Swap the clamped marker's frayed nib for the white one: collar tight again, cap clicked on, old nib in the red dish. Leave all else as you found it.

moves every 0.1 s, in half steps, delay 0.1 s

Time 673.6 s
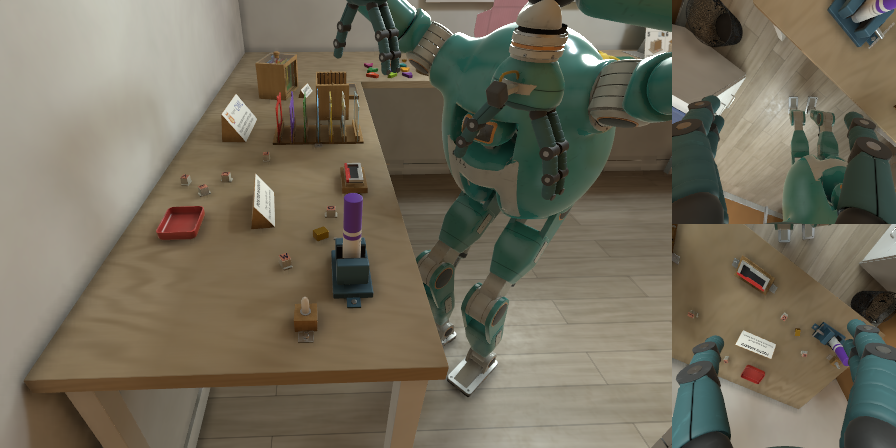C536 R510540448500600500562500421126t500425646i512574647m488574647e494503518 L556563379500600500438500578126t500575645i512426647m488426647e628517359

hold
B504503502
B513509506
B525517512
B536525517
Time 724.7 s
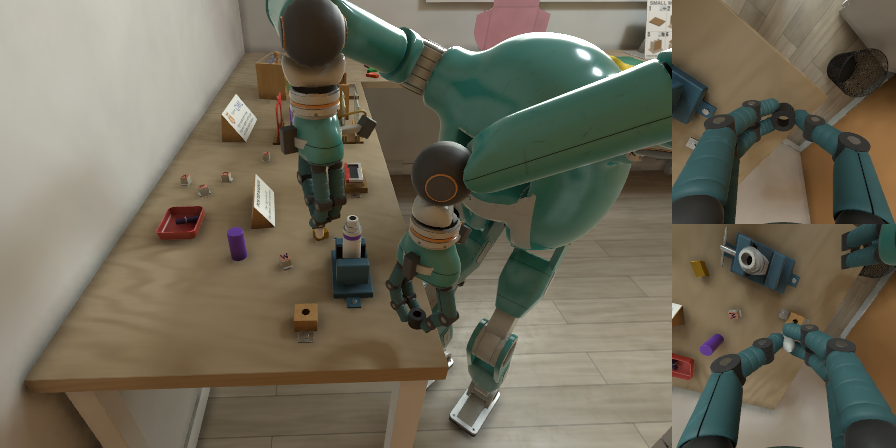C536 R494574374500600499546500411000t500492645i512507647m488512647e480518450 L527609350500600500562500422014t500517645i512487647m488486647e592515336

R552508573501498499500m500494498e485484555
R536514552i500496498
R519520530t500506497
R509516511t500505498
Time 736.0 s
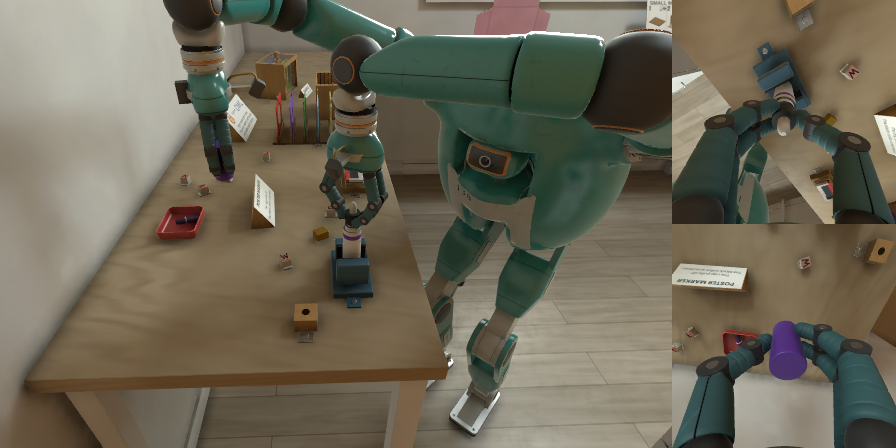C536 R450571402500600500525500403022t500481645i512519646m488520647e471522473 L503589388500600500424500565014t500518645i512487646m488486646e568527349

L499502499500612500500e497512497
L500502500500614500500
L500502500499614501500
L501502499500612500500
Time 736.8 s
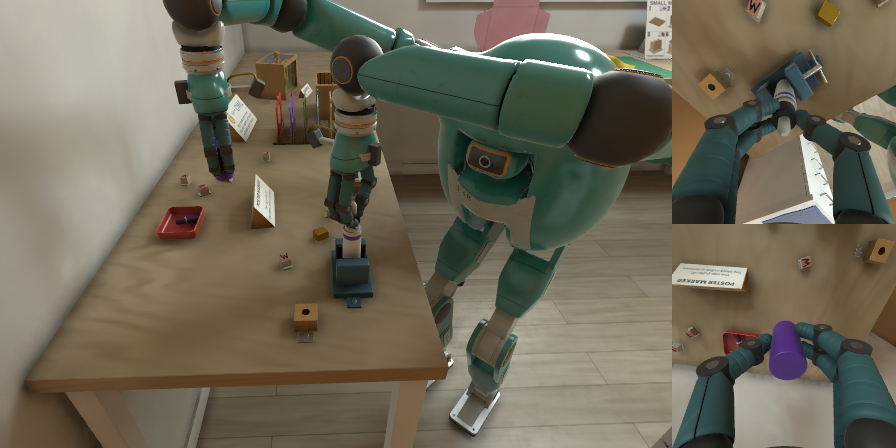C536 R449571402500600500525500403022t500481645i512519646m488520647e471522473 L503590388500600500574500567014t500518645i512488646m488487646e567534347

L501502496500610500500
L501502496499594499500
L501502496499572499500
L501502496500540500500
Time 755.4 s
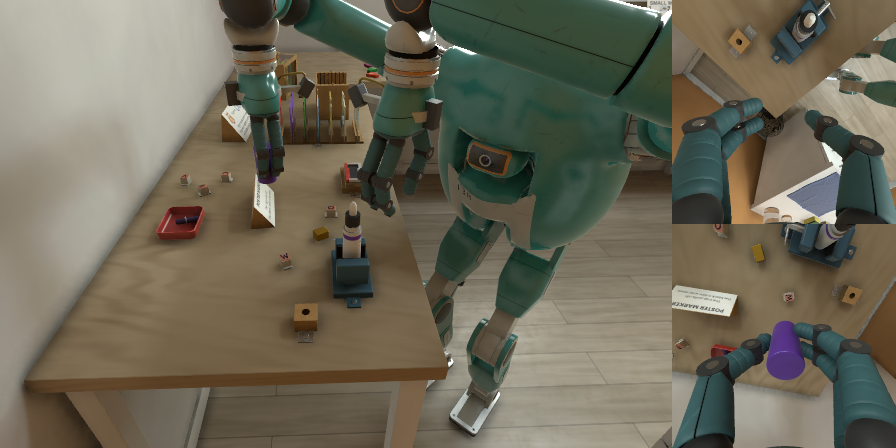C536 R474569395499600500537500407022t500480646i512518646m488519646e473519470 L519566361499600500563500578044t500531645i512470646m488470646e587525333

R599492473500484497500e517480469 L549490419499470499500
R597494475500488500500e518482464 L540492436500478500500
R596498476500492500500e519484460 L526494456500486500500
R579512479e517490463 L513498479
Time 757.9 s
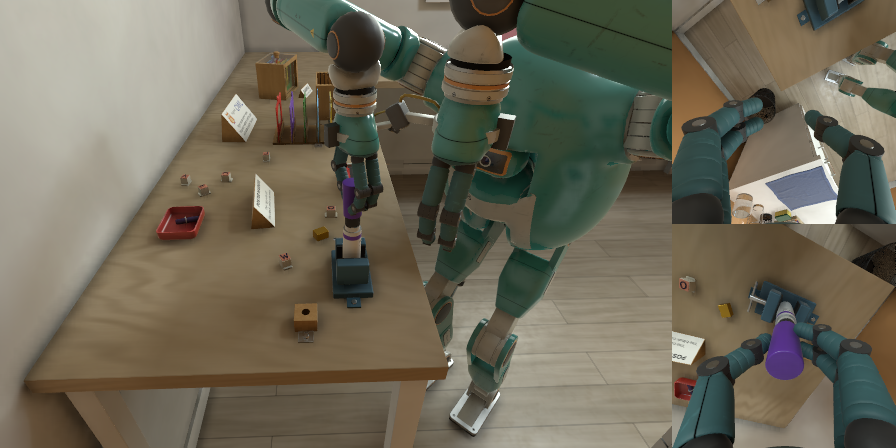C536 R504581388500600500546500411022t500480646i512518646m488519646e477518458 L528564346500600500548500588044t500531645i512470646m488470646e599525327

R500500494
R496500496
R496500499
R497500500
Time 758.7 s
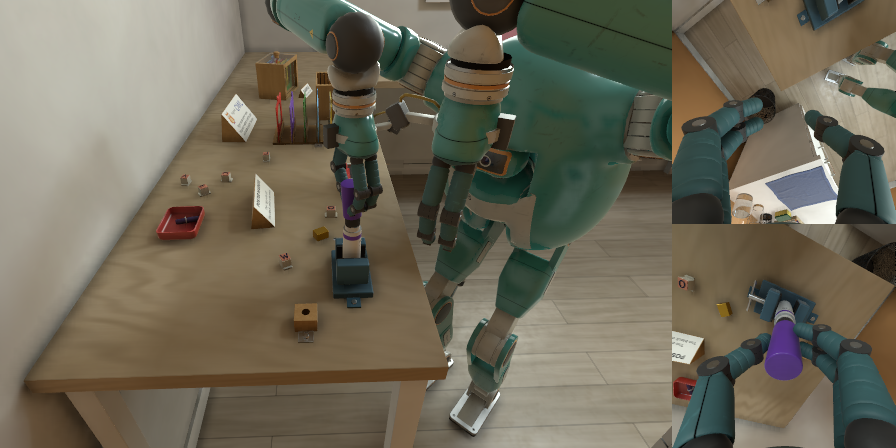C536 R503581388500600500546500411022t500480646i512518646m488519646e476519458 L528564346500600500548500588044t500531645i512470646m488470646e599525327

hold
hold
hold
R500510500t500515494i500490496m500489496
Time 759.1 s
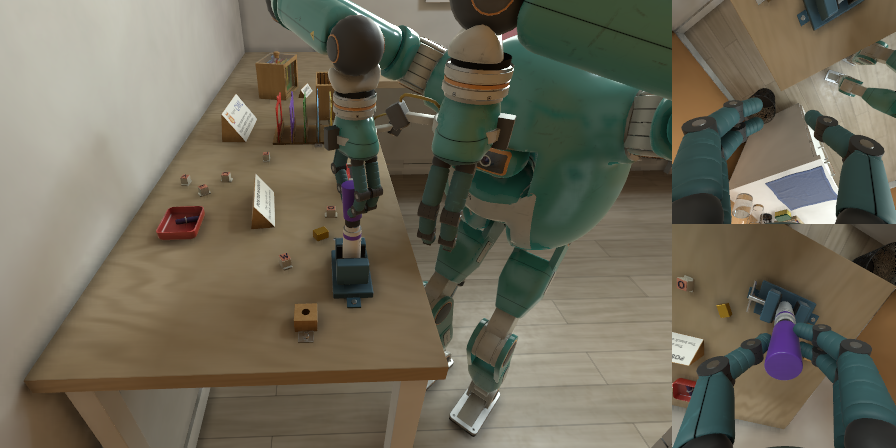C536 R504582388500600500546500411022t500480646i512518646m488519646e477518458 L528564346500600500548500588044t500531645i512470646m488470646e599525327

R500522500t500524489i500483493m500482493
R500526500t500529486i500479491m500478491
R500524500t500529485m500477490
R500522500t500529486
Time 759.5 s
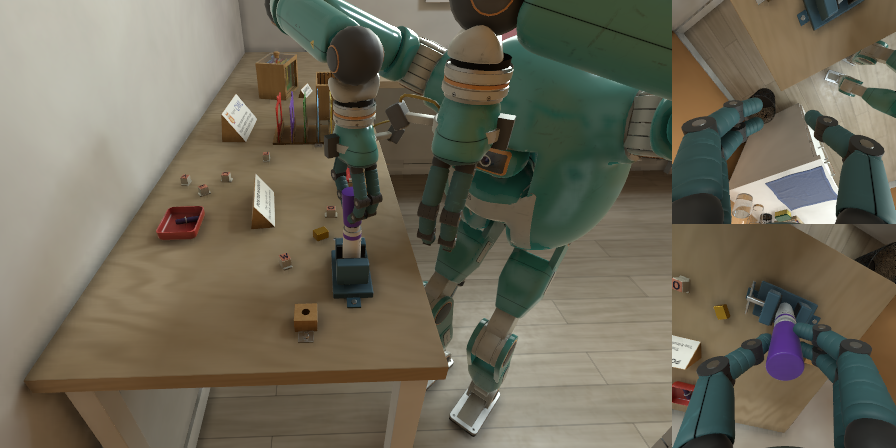C536 R504586388500600500546500411020t500481645i512517645m488519646e476520457 L528564346500600500548500588044t500531645i512470646m488470646e599525327

R500520500t500528486i500478490m500476490
R500518500t500530485i500477489m500475489
R500524500t500533482i500474488m500472488
R500526500t500537478i500472486m500470485
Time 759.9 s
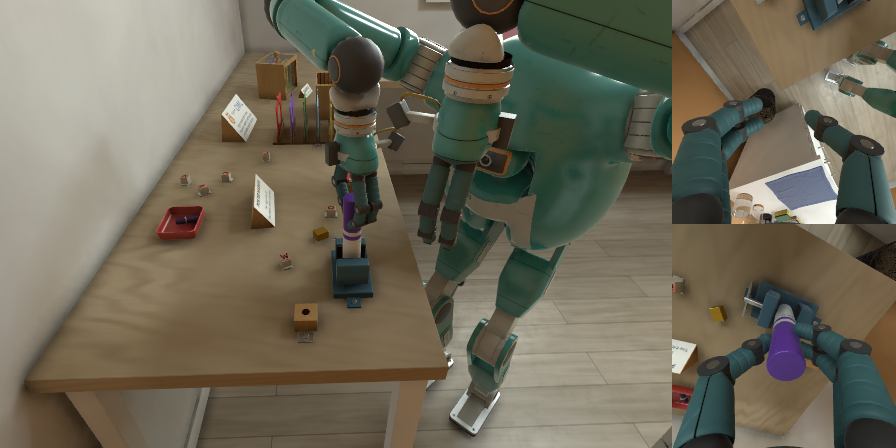C536 R504588388500600499546499411020t500481645i512517645m488519645e476521457 L528564347500600500548500588044t500531645i512470646m488470646e599525327

R497526500t500539475m500469486
hold
R499524499i500471487m500469486
R499514499
R499502499
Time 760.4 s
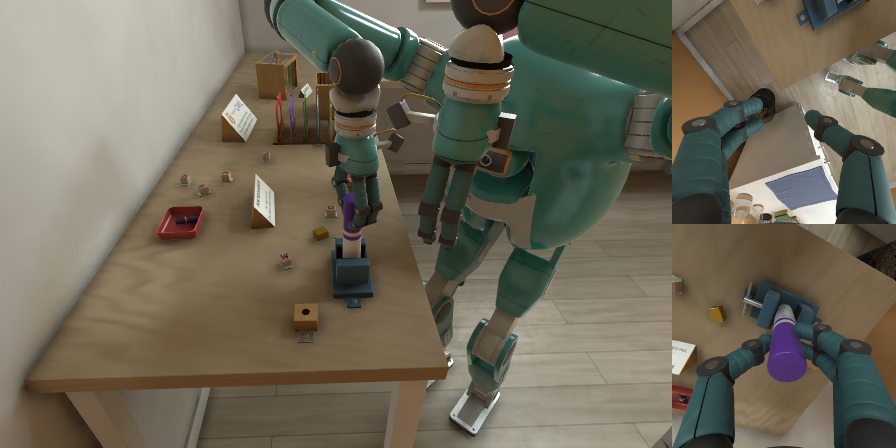C536 R504589388500600499546499411019t500482644i512517645m488519645e475521457 L528564347500600500548500588044t500531645i512470646m488470646e599525327

R499498499
R499496499
R499496499
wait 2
R499498499t500521490i500484494m500483494
Rt500499500i500499500m500499500
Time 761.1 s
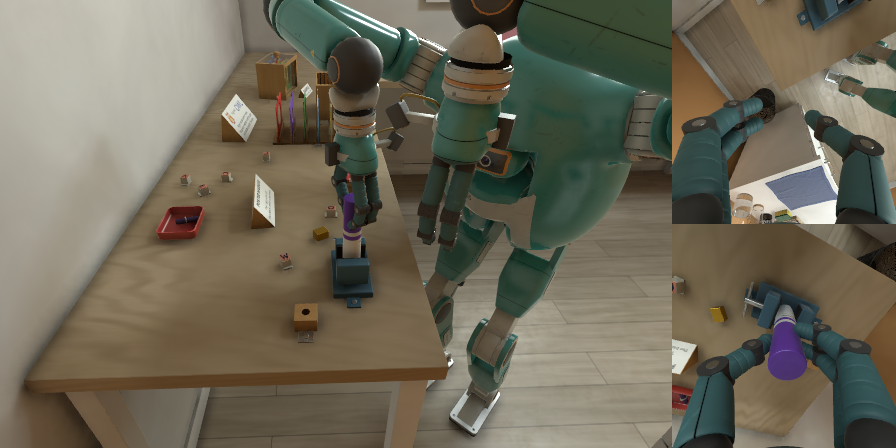C536 R504588388500600499546499411023t500479645i512519646m488520646e475521457 L528564346500600500548500588044t500531645i512470646m488470646e599525327

R499500499t500499500i500501500m500501500
Rt500498500i500503500m500503500
R499500501501498501500t500498500i500504500m500504500
R500496500t500493500i500509500m500508500
R500478500500500500500t500483500i500519500m500517500
R500454500i500516500m500514500e510476507
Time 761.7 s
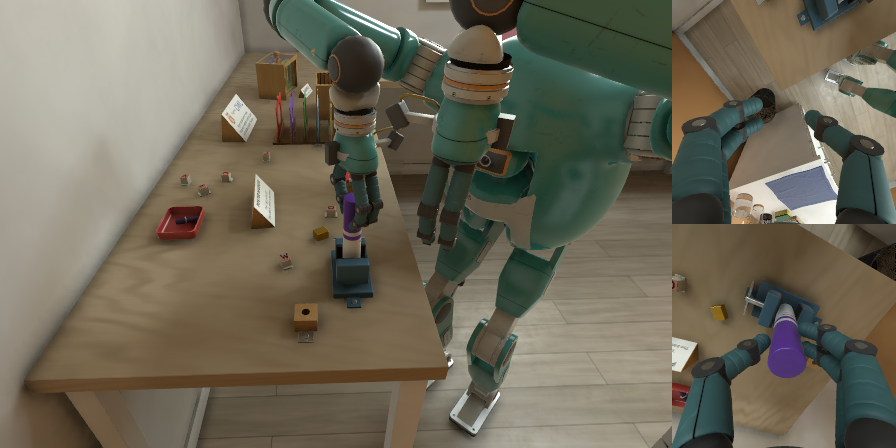C536 R503586388500600500547500412039t500472645i512528646m488528646e476521457 L528564346500600500548500588044t500531645i512470646m488470646e599525327

R500428500t500489500i500511500e514466508 L500500500
R501410504i500504500e516464510
R513408524e513462524
R523422548e508466541
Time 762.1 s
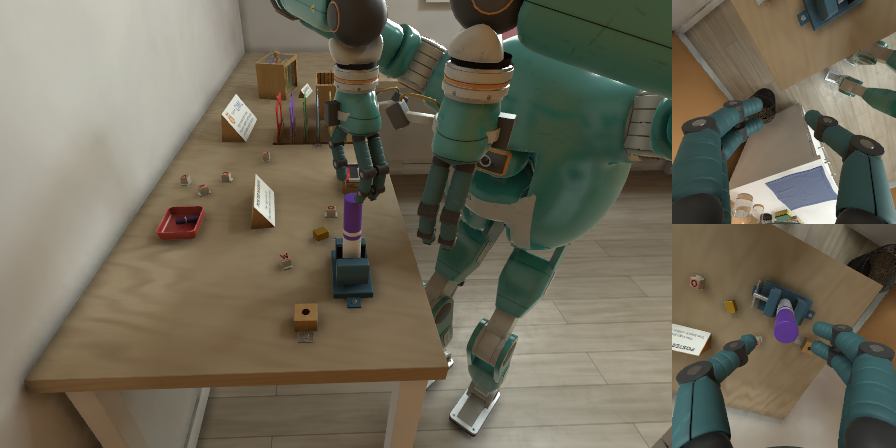C536 R505569390500600500547500412059t500462645i512538646m488537646e479513460 L528564346500600500548500588044t500531645i512470646m488470646e599525327

R532446570e502472555
R538470579e498482559
R532482565e498490548
R520488545e499494533
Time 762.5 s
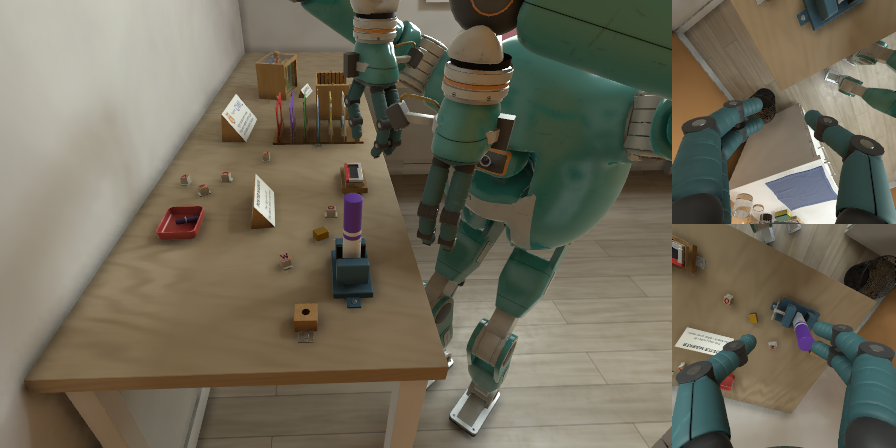C536 R512560405500600499547499412059t500462645i512538646m488537646e479508472 L528564346500600500548500588044t500531645i512470646m488470646e599526327

R510494521
R503500506
R500502500
hold
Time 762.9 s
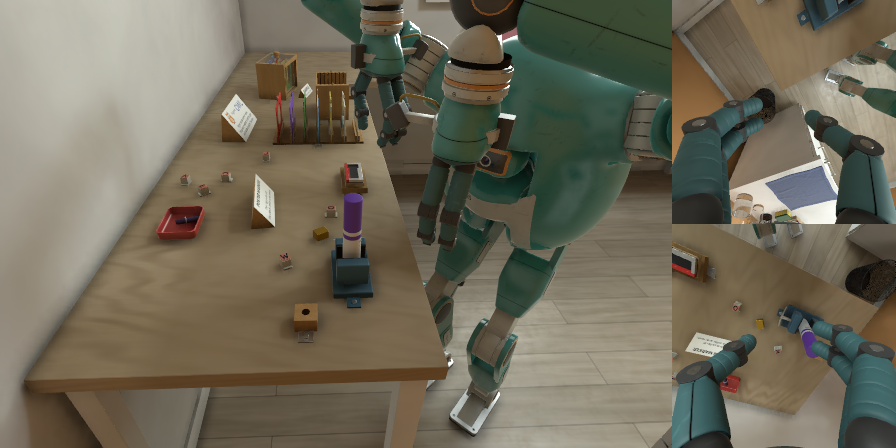C536 R513559408500600500547500412059t500462645i512538646m488537646e479508474 L528564346500600500548500588044t500531645i512470646m488470646e599525327

hold
hold
hold
hold
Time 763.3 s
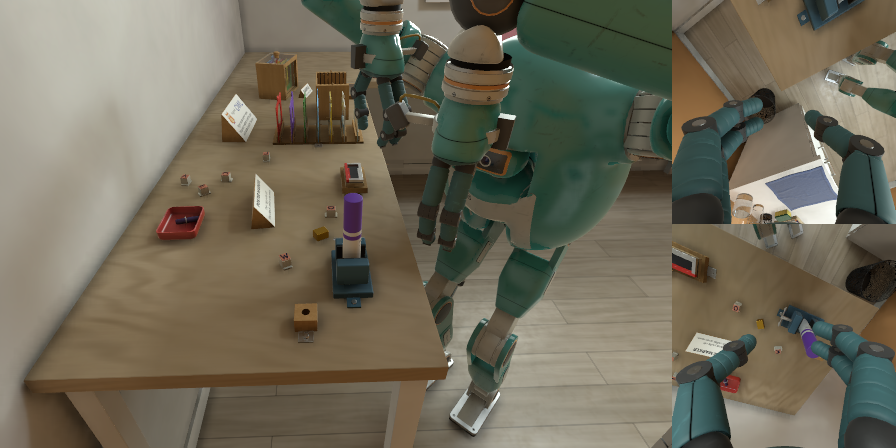C536 R513559408500600500547500412059t500462645i512538646m488537646e479508474 L528564346500600500548500588044t500531645i512470646m488470646e599525327

hold
hold
hold
hold
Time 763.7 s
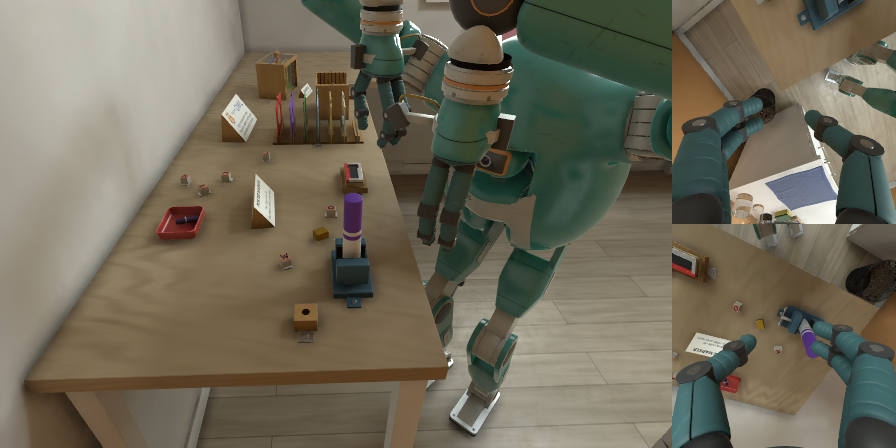C536 R513559408500600500547500412059t500462645i512538646m488537646e479508474 L528564346500600500548500588044t500531645i512470646m488470646e599525327

done
